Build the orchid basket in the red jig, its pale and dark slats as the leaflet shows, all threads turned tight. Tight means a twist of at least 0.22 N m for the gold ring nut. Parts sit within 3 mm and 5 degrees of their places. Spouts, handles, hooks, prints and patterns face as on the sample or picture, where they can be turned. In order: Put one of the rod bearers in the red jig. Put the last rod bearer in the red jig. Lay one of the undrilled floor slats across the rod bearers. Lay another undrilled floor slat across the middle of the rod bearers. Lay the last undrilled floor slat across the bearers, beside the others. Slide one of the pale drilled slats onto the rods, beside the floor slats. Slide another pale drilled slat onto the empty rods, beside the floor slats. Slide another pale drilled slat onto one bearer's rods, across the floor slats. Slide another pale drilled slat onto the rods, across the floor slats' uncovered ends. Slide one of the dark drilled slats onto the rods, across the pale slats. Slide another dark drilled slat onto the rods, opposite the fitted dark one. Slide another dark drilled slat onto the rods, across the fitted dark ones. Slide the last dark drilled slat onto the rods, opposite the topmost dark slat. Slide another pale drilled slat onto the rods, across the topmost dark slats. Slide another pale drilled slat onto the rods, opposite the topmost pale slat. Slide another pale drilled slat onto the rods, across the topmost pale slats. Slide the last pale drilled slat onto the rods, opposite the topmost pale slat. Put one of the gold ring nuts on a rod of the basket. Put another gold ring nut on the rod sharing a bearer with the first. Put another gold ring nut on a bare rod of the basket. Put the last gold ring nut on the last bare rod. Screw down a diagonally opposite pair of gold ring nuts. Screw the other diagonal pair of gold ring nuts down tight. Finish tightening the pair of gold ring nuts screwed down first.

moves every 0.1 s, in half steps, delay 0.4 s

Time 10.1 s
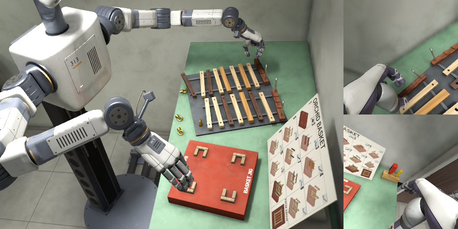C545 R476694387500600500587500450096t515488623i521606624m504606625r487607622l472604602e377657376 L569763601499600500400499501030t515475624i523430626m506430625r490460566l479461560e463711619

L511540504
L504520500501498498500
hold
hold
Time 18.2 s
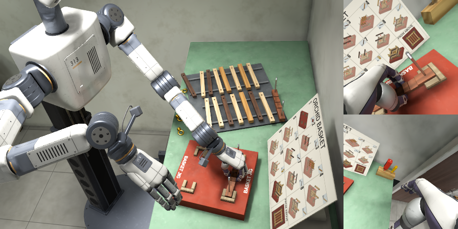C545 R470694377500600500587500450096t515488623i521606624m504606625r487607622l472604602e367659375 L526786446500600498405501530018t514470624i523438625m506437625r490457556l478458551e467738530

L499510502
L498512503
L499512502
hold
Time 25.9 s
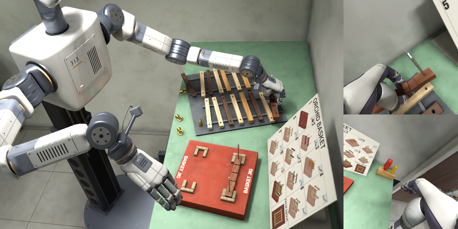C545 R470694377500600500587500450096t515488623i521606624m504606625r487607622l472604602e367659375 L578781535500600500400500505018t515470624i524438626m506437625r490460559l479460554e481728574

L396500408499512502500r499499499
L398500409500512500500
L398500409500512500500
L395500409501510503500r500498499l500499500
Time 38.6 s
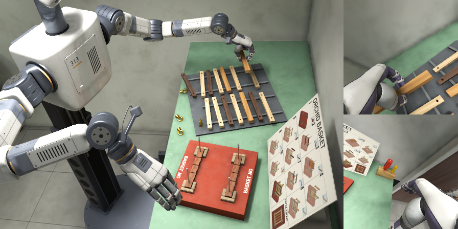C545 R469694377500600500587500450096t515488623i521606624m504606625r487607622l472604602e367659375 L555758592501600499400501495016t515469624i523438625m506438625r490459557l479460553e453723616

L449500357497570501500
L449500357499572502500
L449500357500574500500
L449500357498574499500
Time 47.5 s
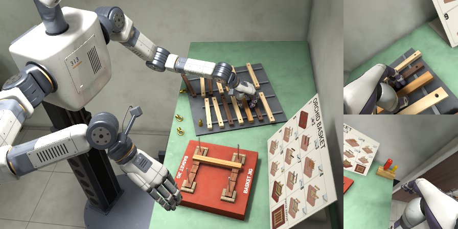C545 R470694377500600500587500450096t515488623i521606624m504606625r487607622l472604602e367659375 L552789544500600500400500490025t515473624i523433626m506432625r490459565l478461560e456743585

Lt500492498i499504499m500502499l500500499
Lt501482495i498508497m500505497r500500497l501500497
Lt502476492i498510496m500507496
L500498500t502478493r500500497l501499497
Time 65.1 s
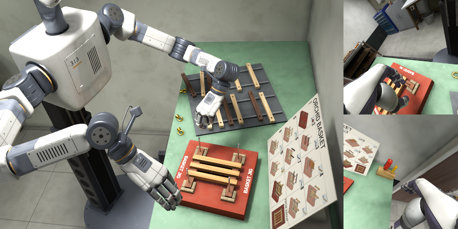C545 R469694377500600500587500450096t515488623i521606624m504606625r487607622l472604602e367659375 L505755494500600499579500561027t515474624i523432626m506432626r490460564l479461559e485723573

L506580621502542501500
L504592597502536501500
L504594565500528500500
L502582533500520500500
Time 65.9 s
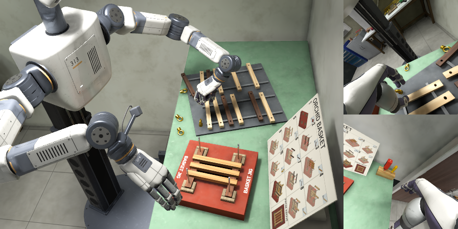C545 R469694377500600500587500450096t515488623i521606624m504606625r487607622l472604602e367659375 L508777543500600500600500508027t515474624i523432626m506432626r490460566l479461560e481713599

hold
hold
L500508500
L500516500503500499500
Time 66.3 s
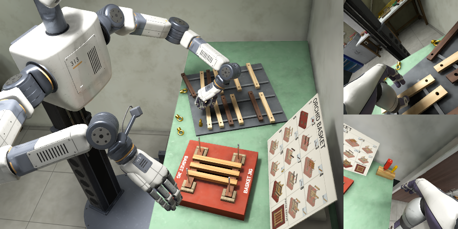C545 R470694377500600500587500450096t515488623i521606624m504606625r487607622l472604602e367659375 L508786545500600499600500501027t515474624i523432626m506432626r490460566l479461560e480716597

L498526499
L501526498t500496500i501506500m500506500
L500524500
L500518500t500496500i500507499m500506499
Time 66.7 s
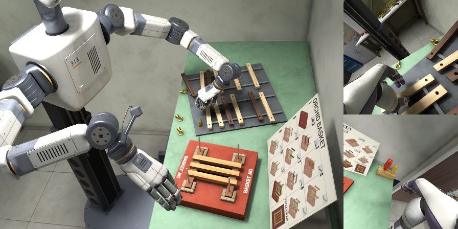C545 R469694377500600500587500450096t515488623i521606624m504606625r487607622l472604602e367659375 L508787545500600499600500501027t515474624i523432626m506432626r490460566l479461560e480716597

L500512500t500496500i500507499m500506499
Lt500501500i500506500m500505500
Lt500497500i500501500m500501500
Lt501488496i499503498m500503498r500500498l500500498
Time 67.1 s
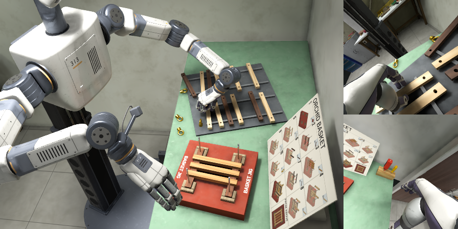C545 R470694377500600500587500450096t515488623i521606624m504606625r487607622l472604602e367659375 L508791545500600501600500501019t515471624i524437626m506437626r490460566l479461560e480718595

Lt502479493i498506496m499506496r500500497l501500497
L500492500t502478492i498509496m499508496
L498476499t502480494i498511497m499510496r500500497l501499497
L499452497500494500500t501481494r500500497
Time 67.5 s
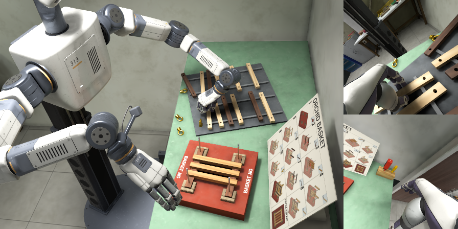C545 R469694377500600500587500450096t515488623i521606624m504606625r487607622l472604602e367659375 L508792544500600501600500501017t515472625i524441626m506440625r490460566l479461560e480719595

L499430490500488500500i498512496l500500498
L499412474500480500500i498511496r500500497l500500498
L497398450500474500500
L494398423500468500500t502480493r500499497l500499498
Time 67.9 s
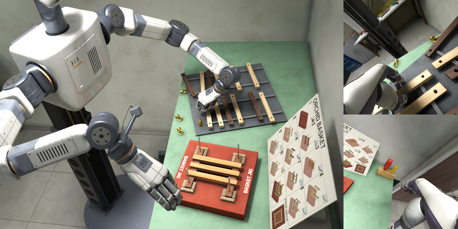C545 R470694377500600500587500450096t515488623i521606624m504606625r487607622l472604602e367659375 L508790544500600501600500501014t516468624i524439625m506440625r491460562l479460556e480718595

L492410403499464502500
L490428386499460502500e523504456
L490444374499458502500r499499499l500499498
L490458369500456500500
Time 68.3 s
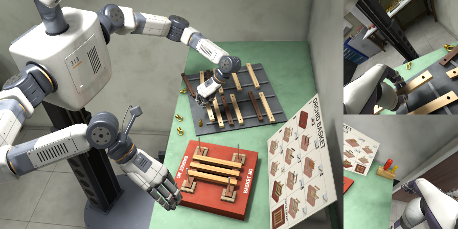C545 R469694377500600500587500450096t515488623i521606624m504606625r487607622l472604602e367659375 L507775540501600501599499513014t515469624i523440625m506440625r491460559l479460554e481714598

L489470367500454500500
L490478365498454499500r500498499
L490484362498454499500
L490490362498454499500
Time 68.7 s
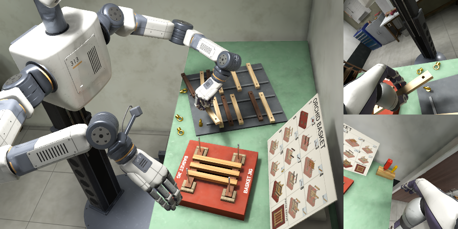C545 R469694377500600500587500450096t515488623i521606624m504606625r487607622l472604602e367659375 L506760519500600501593500538014t515469624i523440625m506440625r490459557l479459552e485715590

L489494364500454500500
L489498364500456500500
L490500362498458499500
L490502362498460499500
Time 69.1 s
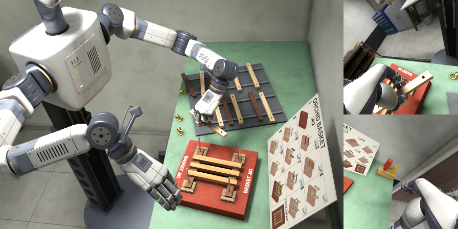C545 R469694377500600500587500450096t515488623i521606624m504606625r487607622l472604602e367659375 L503754489500600501574500567014t515469624i523440625m506440625r490457556l478459551e488719575

L490502365498462499500
L490506381499470497500
L491508400499478497500
L494514427499484497500
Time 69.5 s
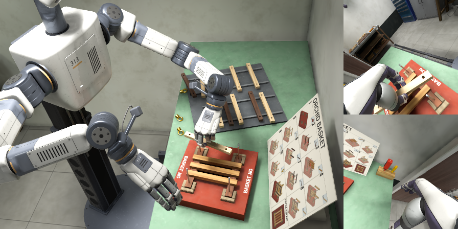C545 R470694377500600500587500450096t515488623i521606624m504606625r487607622l472604602e367659375 L501754463499600501552500585014t515469624i523440625m506440625r490457556l478459551e489722557

L498518455498488499500
L500516477
hold
hold
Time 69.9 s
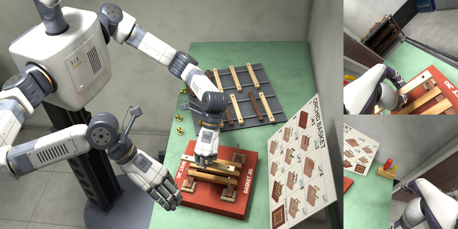C545 R469694377500600500587500450096t515488623i521606624m504606625r487607622l472604602e367659375 L499754440500600500535500594014t515469624i523440625m506440625r490457556l478459551e487721539

hold
hold
L500502504498502499500
L499504506498504496500
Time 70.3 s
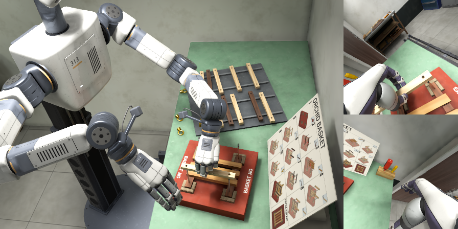C545 R470694377500600500587500450096t515488623i521606624m504606625r487607622l472604602e367659375 L499757436500600500532500595014t515469624i523440625m506440625r490457556l478459551e485722534

L500506504
L499508502
L500512500
L500514500
L500512500
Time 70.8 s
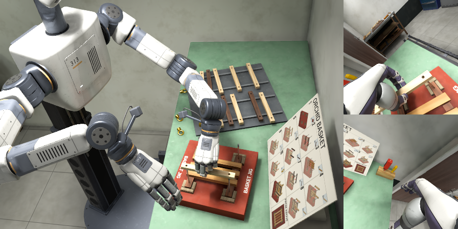C545 R469694377500600500587500450096t515488623i521606624m504606625r487607622l472604602e367659375 L499757436501600499533501595014t515469624i523440625m506440625r490457556l478459551e485722535

L500512500
L500510500
L500508500
hold
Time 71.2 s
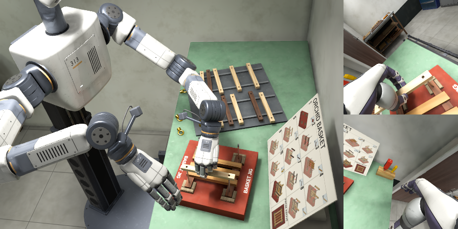C545 R469694377500600500587500450096t515488623i521606624m504606625r487607622l472604602e367659375 L499760436502600499533501594014t515469624i523440625m506440625r490457556l478459551e484723535

hold
hold
L500508500
L500520500
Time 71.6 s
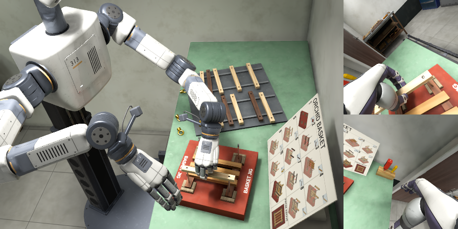C545 R469694377500600500587500450096t515488623i521606624m504606625r487607622l472604602e367659375 L499761436502600499533501594014t515469624i523440625m506440625r490457556l478459551e484724535

L500536500
L500546500
L500558500
L500564500
L500560500
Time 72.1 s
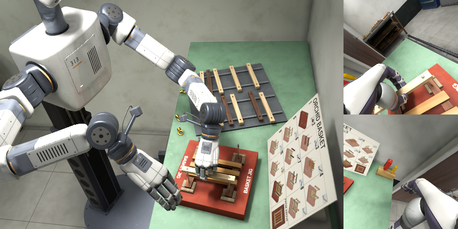C545 R469694377500600500587500450096t515488623i521606624m504606625r487607622l472604602e367659375 L499762436502600499533501594014t515469624i523440625m506440625r490457556l478459551e483724535

L500548500t501485495i499508497m500507497
L500532500t500495499i500503499m500502499
L500520500t500501500i500499500m500499500
L500508500t500503500i500497500m500497500
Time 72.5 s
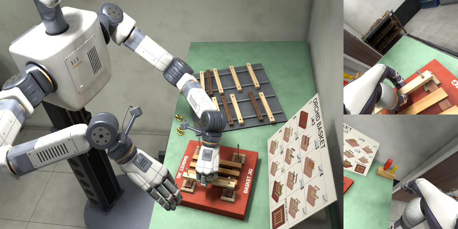C545 R470694377500600500587500450096t515488623i521606624m504606625r487607622l472604602e367659375 L499773436501600499533501594014t515469624i523440625m506440625r490457556l478459551e480727535

Lt500504500i500495500m500496500
Li500496500
Li500497500m500497500
hold
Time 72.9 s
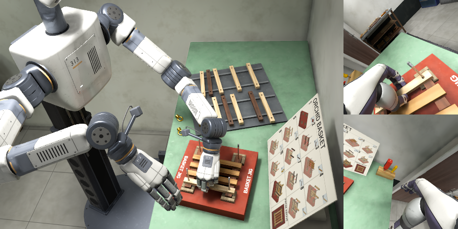C545 R470694377500600500587500450096t515488623i521606624m504606625r487607622l472604602e367659375 L499781436502600499533501594016t515470624i524439625m506439625r490457556l478459551e478729534

L500492500
L502476501
L502450508500504500500t500499500i500499500r500501502l500501501
L503428518499510502500t500499500m500499500r500502504l500501503
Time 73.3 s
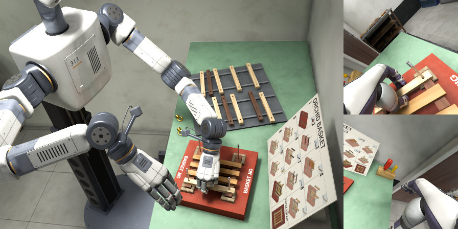C545 R469694377500600500587500450096t515488623i521606624m504606625r487607622l472604602e367659375 L499781436502600499533501594023t515473624i524435625m506435625r490457556l478459551e478729534

L507414543499518502500t501500500i500499500r500503505l501502506
L515412578500524500500t500501500i500499500m500499500r500501506e540472562
L521424611502530501500l500500503
L525444632502534501500r500500504l500500503
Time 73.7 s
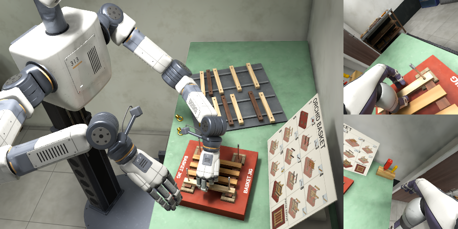C545 R470694377500600500587500450096t515488623i521606624m504606625r487607622l472604602e367659375 L499777437502600499534501594025t515474624i524434625m506434625r490457556l478459551e480728535

L526464642501536503500l500500502
L526478647502540501500
L526488647502542501500r500500501l500500501
L526496647502542501500
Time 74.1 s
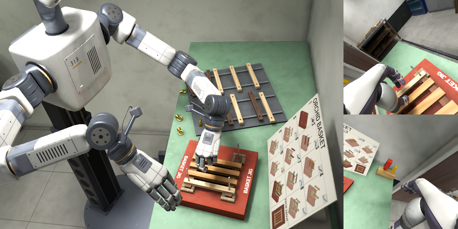C545 R469694377500600500587500450096t515488623i521606624m504606625r487607622l472604602e367659375 L501760450502600498547501588026t515474624i524433625m506433625r490459563l479461557e486723546

L528504648502542504500
L528510648503542502500
L527518649502544501500
L528524648502542501500
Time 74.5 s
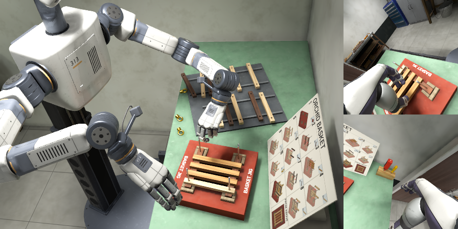C545 R470694377500600500587500450096t515488623i521606624m504606625r487607622l472604602e367659375 L506755477501600498568501573026t515474624i524433625m506433625r490460565l478461559e489720565

L527536645502540501500
L526546640502538501500
L522566630502536501500
L520582613502534501500
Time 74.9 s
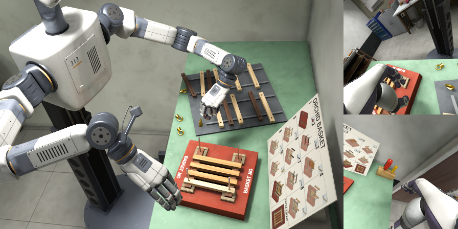C545 R470694377500600500587500450096t515488623i521606624m504606625r487607622l472604602e367659375 L511756502500600499584500555026t515474624i524433625m506433625r490460566l478461559e488716581

L514592587502528501500
L509590556503522499500
L505574528503516499500
L503554511501510498500
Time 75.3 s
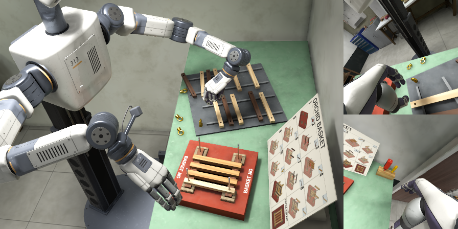C545 R469694377500600500587500450096t515488623i521606624m504606625r487607622l472604602e367659375 L516765533500600499596501528026t515474624i524433625m506433625r490460566l478461559e485713593

L501532503
L500514500500502500500
hold
hold
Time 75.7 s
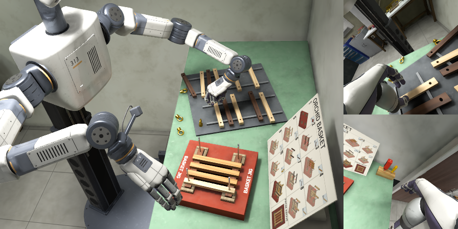C545 R470694377500600500587500450096t515488623i521606624m504606625r487607622l472604602e367659375 L518781545499600500599501512026t515474624i524433625m506433625r490460566l478461559e483715593

L500500500
L500502500
L500508500501500498500e504496500
L498518499
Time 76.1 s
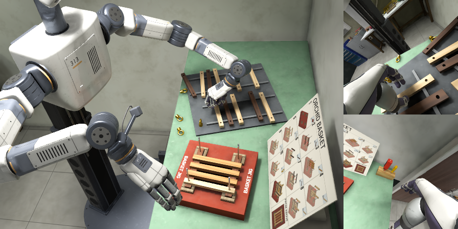C545 R469694377500600500587500450096t515488623i521606624m504606625r487607622l472604602e367659375 L519785546499600500599501510026t515474624i524433625m506433625r490460566l478461559e483716591

L501524498
L501528498t500495500i500505500m500505500
L501526498
L500520500i500505500m500505500
L500510500t500496500i500505500m500505500
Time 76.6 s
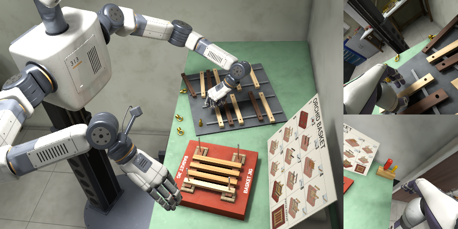C545 R469694377500600500587500450096t515488623i521606624m504606625r487607622l472604602e367659375 L519788546500600500599500510026t515474624i524433625m506433625r490460566l478461559e484716591

Lt500501500i500505500m501500500
Lt500497499i500502499m500501499
L500502500t501489497i499504498m500505498r500500498l501500499
Lt502480493i498507497m499509496r500500497l501500497
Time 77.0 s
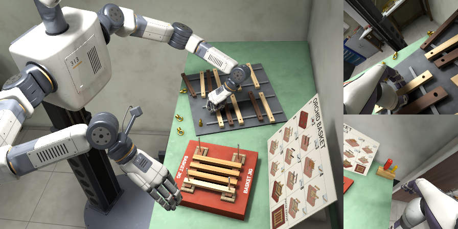C545 R470694377500600500587500450096t515488623i521606624m504606625r487607622l472604602e367659375 L519792545500600500599500510018t515470624i524437625m506438625r490460566l478461559e484718589

Lt502479493i498509497m499509496
Li498510497m499510496r500500497l501500497
Lr500500497l501500498
Ll500500498
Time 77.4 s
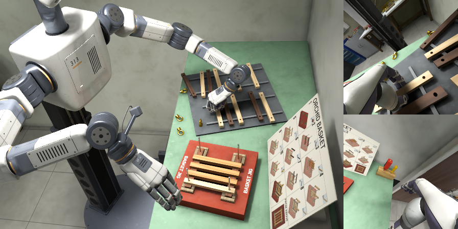C545 R470694377500600500587500450096t515488623i521606624m504606625r487607622l472604602e367659375 L519792546500600500599500510015t515469624i524439625m506439625r490460565l479461559e484718589

Lr500500497l500500498
L500502500
Lt502480493m500509496r500499497l500499498
hold
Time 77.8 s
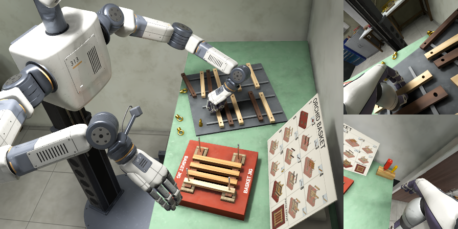C545 R469694377500600500587500450096t515488623i521606624m504606625r487607622l472604602e367659375 L519792546500600500599500510014t515468624i523440625m506439625r490460561l479461555e483718589

L500492500
L500476500500498500500r499499499l500499499
L499450497500492500500
L500426493500484500500
L498402476500472500500r500499499l500499499
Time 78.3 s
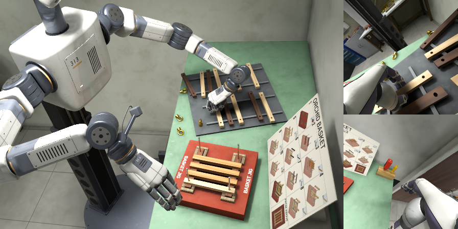C545 R469694377500600500587500450096t515488623i521606624m504606625r487607622l472604602e367659375 L519792545500600500599500510014t515468624i523440625m506439625r491459558l479460552e483718589

L497384454500460500500
L493384424500452500500
L491398400500446500500
L488422377497440501500e513500477
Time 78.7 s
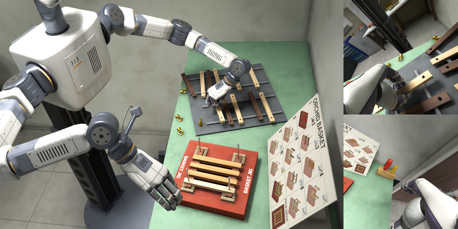C545 R470694377500600500587500450096t515488623i521606624m504606625r487607622l472604602e367659375 L518782544500600500599500517014t515468624i523439625m506439625r490458557l478459552e483716592

L489444364497438501500
L487464359499438502500
L487480351499438502500
L486492353498442499500
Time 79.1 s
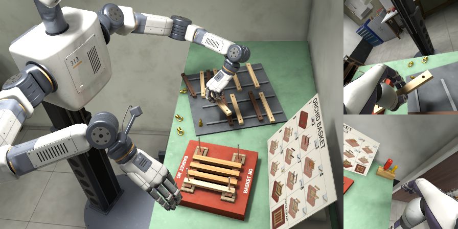C545 R469694377500600500587500450096t515488623i521606624m504606625r487607622l472604602e367659375 L517763532501600501590499543014t515468624i523439625m506439625r490458556l478458551e484712595

L486498356498448499500
L487504367498454499500
L491510388498464499500
L494514418498476499500
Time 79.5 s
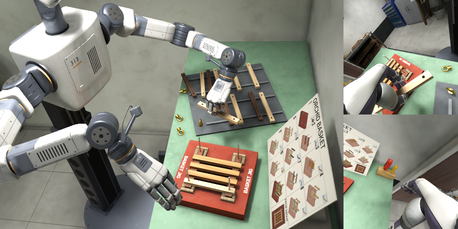C545 R470694377500600500587500450096t515488623i521606624m504606625r487607622l472604602e367659375 L514754502500600500561500579014t515468624i523439625m506439625r490458556l478458551e487715586

L495518449500486500500
L497516473500492500500
L499510490
hold
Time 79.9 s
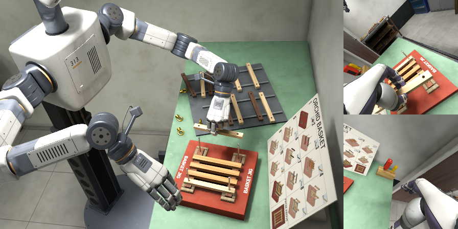C545 R469694377500600500587500450096t515488623i521606624m504606625r487607622l472604602e367659375 L512755478500600499537501593014t515468624i523439625m506439625r490458556l478458551e488720572

hold
hold
hold
hold
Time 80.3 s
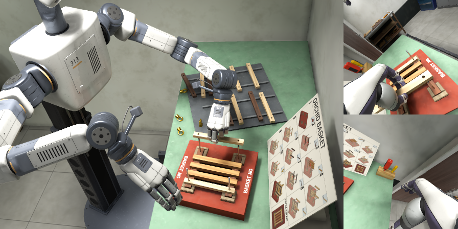C545 R470694377500600500587500450096t515488623i521606624m504606625r487607622l472604602e367659375 L512757472500600500532501595014t515468624i523439625m506439625r490458556l478458551e488722566

hold
L502502501
L502504501
L502508501
L500510500
L500512500
L500512500
L500512500
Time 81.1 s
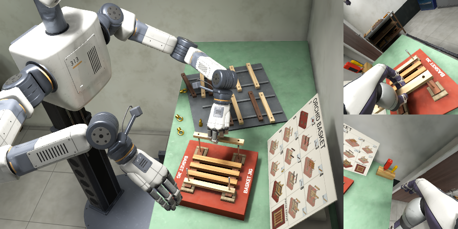C545 R469694377500600500587500450096t515488623i521606624m504606625r487607622l472604602e367659375 L512757473500600499532501595014t515468624i523439625m506439625r490458556l478458551e488722567

L500512500
hold
hold
hold
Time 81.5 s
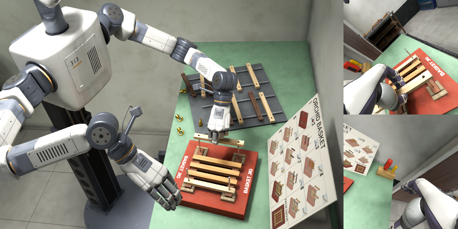C545 R469694377500600500587500450096t515488623i521606624m504606625r487607622l472604602e367659375 L512760473500600499533501595014t515468624i523439625m506439625r490458556l478458551e487723567

L500508500
L500520500t501481494r500499499
L500536500
L500548500
